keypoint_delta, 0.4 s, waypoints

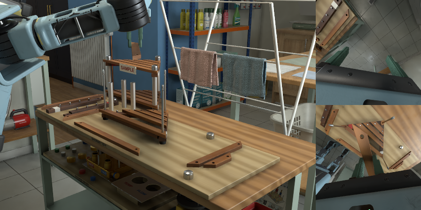R -81 176 1322, 0 100 -1, 100 0 8, 25. L -622 238 1707, 0 100 0, -98 -1 20, 110. Base. Camera 510, 0 29 96, 100 0 0

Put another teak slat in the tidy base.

R459530559531500493473500511 L500499500499500499499499499 B500500500
